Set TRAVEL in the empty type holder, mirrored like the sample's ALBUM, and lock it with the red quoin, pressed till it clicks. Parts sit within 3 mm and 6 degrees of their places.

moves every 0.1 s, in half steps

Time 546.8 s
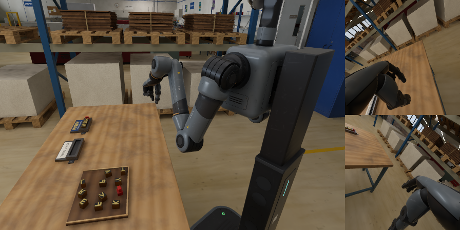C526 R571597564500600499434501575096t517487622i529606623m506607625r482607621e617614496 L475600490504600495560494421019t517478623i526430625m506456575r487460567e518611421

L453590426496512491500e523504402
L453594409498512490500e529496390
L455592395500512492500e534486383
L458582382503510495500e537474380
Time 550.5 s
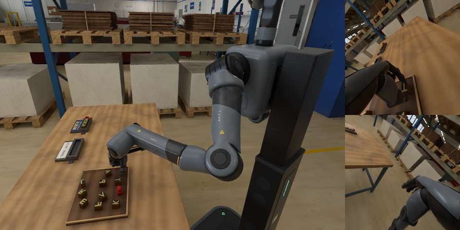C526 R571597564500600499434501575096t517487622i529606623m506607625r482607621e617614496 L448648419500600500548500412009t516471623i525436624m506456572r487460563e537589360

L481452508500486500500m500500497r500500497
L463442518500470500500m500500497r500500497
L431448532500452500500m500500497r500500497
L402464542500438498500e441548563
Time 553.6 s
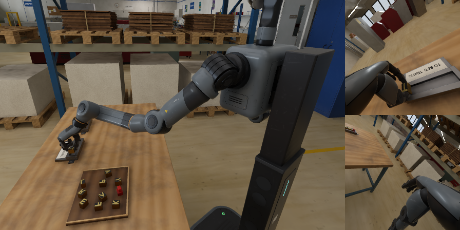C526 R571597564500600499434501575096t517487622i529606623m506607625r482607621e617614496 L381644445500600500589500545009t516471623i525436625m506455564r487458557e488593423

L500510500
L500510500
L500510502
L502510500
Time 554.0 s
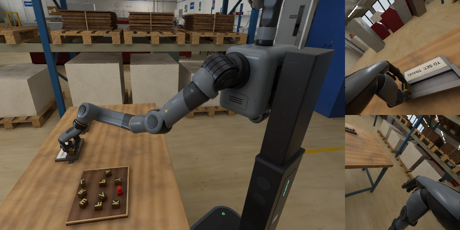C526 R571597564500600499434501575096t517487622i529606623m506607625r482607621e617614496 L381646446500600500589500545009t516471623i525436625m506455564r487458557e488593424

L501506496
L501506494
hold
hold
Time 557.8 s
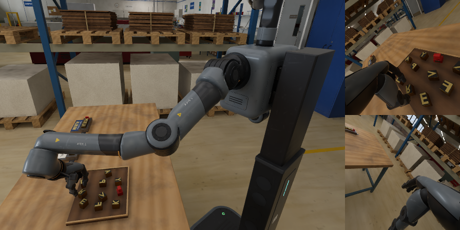C526 R571597564500600499434501575096t517487622i529606623m506607625r482607621e617614497 L416644387500600500490500401018t516478623i526429625m506457575r487460567e495579374

L502520502i500501500
L500520502t501499500
L500520500t501498500i500503500
L502514500t500495500i499505500
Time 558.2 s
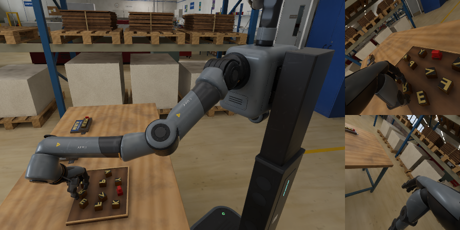C526 R571597564500600499434501575096t517487622i529606623m506607625r482607621e617614497 L416648387500600500490500401017t517477623i526431625m506457575r487460567e494580376

L502508500i500505500
Lt500496500i500505500
Lt500497500i500502500
Li500504499
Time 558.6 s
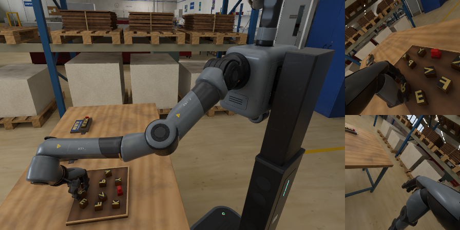C526 R571597564500600499434501575096t517487622i529606623m506607625r482607621e617614497 L417650387500600500490500401011t517473624i525435625m506457575r487460567e494581376

Lt501492498i499510497m500500498r500500498
L500498500t502486496i499515495m500500497r500500497
L500486500t502485496m500500497
L499468504500496502500t502484496i499516495m500500497r500500497
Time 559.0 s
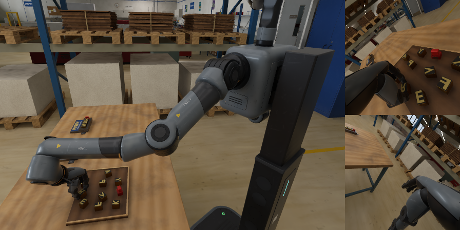C526 R571597564500600499434501575096t517487622i529606623m506607625r482607621e617614497 L417649387500600500490500401009t516472623i525436625m506456572r487460564e494580375

L490450520500478500500m500500497r500500497
L478442541500456500500t503485496m500500497r500500497
L464448564500434500500m500500497r500500497
L456466584500422498500
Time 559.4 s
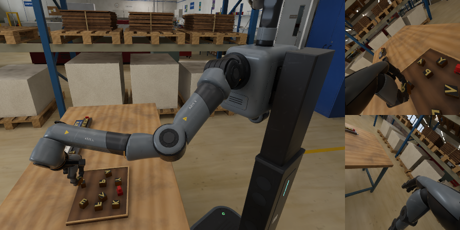C526 R571597564500600499434501575096t517487622i529606623m506607625r482607621e617614497 L412638395500600499520500402009t515472623i525437625m506456568r487460561e501582371

L452480589500416498500t504486496i499514495m500500497r500499497
L452490587500414500500
L454496585500414500500e507538537
L455498582500416500500m500499498r500499499e497544558
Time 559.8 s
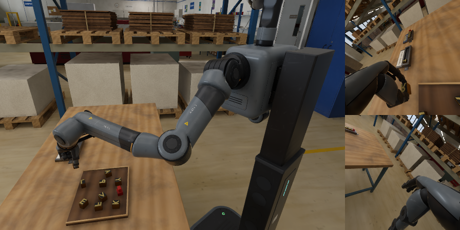C526 R571597564500600499434501575096t517487622i529606623m506607625r482607621e617614497 L401635413501600500574499433009t516472623i525437625m506456565r487459558e503589375

L456500584500416502500
L454500587498414502500t504485496i499515495r500499499
L454502587498416500500
L454504587498420500500
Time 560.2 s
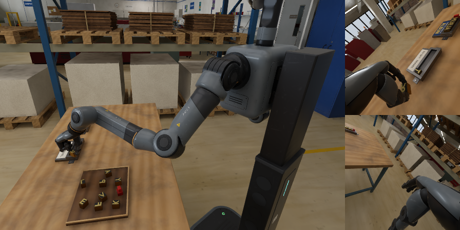C526 R571597564500600499434501575096t517487622i529606623m506607625r482607621e617614496 L391635431501600501599499490009t516472623i525437625m506455564r487458557e498597394

L458508584498430500500
L461510579498438500500
L468514563496452501500
L477518547496466501500
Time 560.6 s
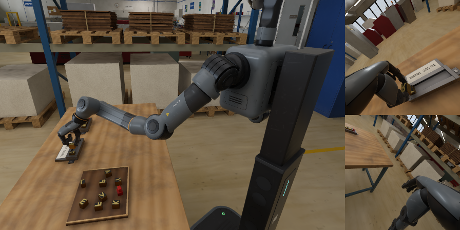C526 R571597564500600499434501575096t517487622i529606623m506607625r482607621e617614496 L383638447500600501594500535009t516472623i525437625m506455564r487458557e488594418

L487520525498480500500
L496518511
L502512500500498500500
L502504500
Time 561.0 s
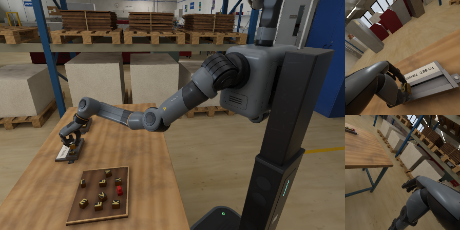C526 R571597564500600499434501575096t517487622i529606623m506607625r482607621e617614496 L381641450500600500590500544009t516472623i525437625m506455564r487458557e486591425

hold
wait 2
L500498500
hold
hold
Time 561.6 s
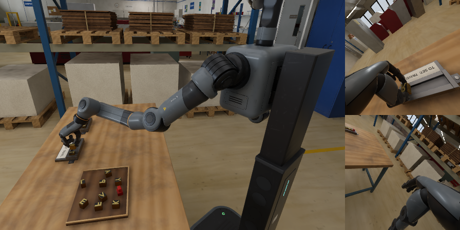C526 R571597564500600499434501575096t517487622i529606623m506607625r482607621e617614496 L381642450500600500590500544009t516472623i525437625m506455564r487458557e486591425

hold
L498500502
L496504503498498502500
L496506501498496502500
L500510500
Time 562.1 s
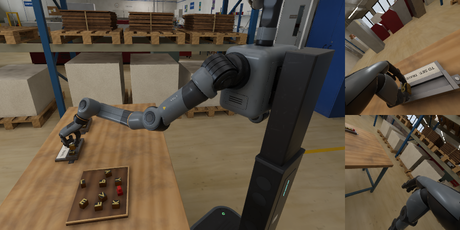C526 R571597564500600499434501575096t517487622i529606623m506607625r482607621e617614496 L380642451499600499589501545009t516472623i525437625m506455564r487458557e486590426

L500510500
L500510500
L500510500
L502510500
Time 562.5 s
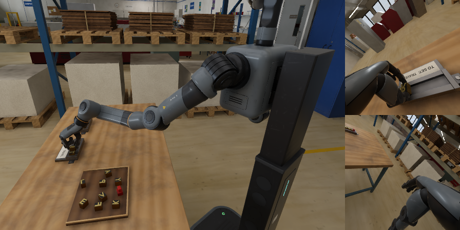C526 R571597564500600499434501575096t517487622i529606623m506607625r482607621e617614496 L380645451499600499589501545009t516472623i525437625m506455564r487458557e486590427

L502510500
L502510498
L499506496
L501504496
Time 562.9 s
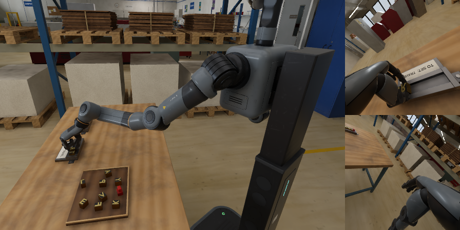C526 R571597564500600499434501575096t517487622i529606623m506607625r482607621e617614496 L380647450499600499589501545010t516472623i525437625m506455564r487458557e486590427

hold
hold
hold
L500500500t502491498i499509497
Lt500499500i500501500
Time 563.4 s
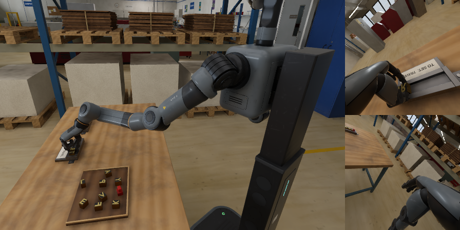C526 R571597564500600499434501575096t517487622i529606623m506607625r482607621e617614496 L380648450499600499589501545010t516472623i525437625m506455564r487458557e486591426

Lt500501500i500499500
L500494498t500501500i500498500
L502482498t500502500i500498500
L505468497500498500500t500502500i500498500
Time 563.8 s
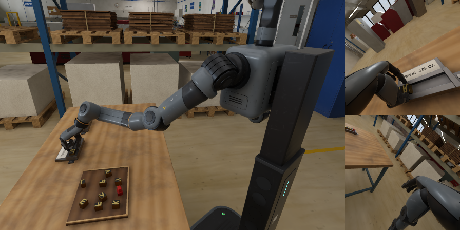C526 R571597564500600499434501575096t517487622i529606623m506607625r482607621e617614496 L380646450499600500589501545013t516474624i525434625m506455564r487458557e486591426

L525456483500494500500t501504500i501495500m500501504r500501503
L552450465500490500500m500501507r500502506
L582460443500484498500m500501507r500502506
L602474429500480498500m500500506r500501506
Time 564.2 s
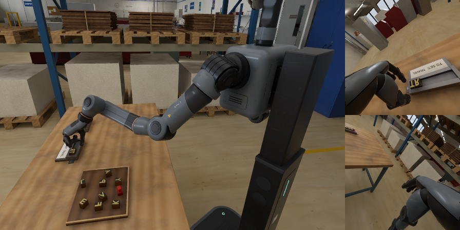C526 R571597564500600499434501575096t517487622i529606623m506607625r482607621e617614496 L391636443499600500586501552018t517478624i526430625m506457570r487460562e493598416

L610490425500478498500m500500504r500500504e581548433
L613498424500476498500r500500503e584540439
L612502425499476496500m500500502e587534446
L606504426499476496500e587528454
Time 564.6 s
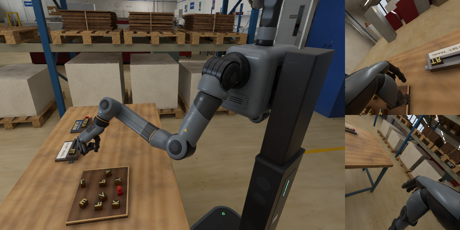C526 R571597564500600499434501575096t517487622i529606623m506607625r482607621e617614496 L415635428499600500576501565019t517478624i526429625m506457574r487460566e512608403

L595508434500480498500e582520461
L583512445500484498500e575514467
L567518456500488498500e564508475
L549522468500492498500e549504482
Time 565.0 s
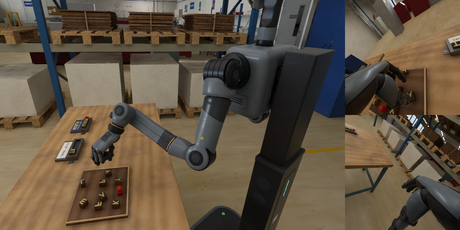C526 R571597564500600499434501575096t517487622i529606623m506607625r482607621e617614497 L433637416499600500567501574019t517478624i526429625m506457575r487460566e529611396

L527524482500496498500e531500490
L511522494500498498500
L502514500
hold
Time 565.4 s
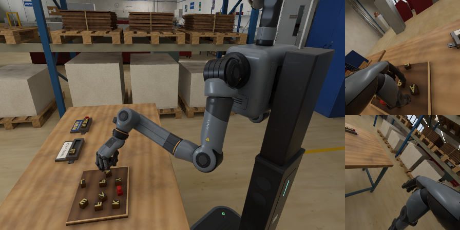C526 R571597564500600499434501575096t517487622i529606623m506607625r482607621e617614496 L436641413500600500566500575019t517478624i526429625m506457575r487460566e533611394

hold
hold
hold
L496506503
L491514506
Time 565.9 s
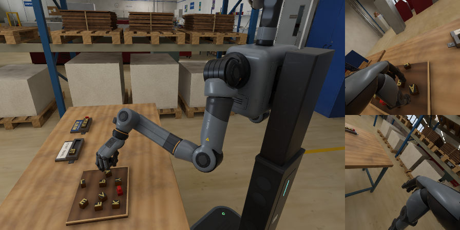C526 R571597564500600499434501575096t517487622i529606623m506607625r482607621e617614496 L436641414500600500566500575019t517478624i526429625m506457575r487460566e533611395

L489518508
L493518507
L497518505
L498520500t500499500i500501500
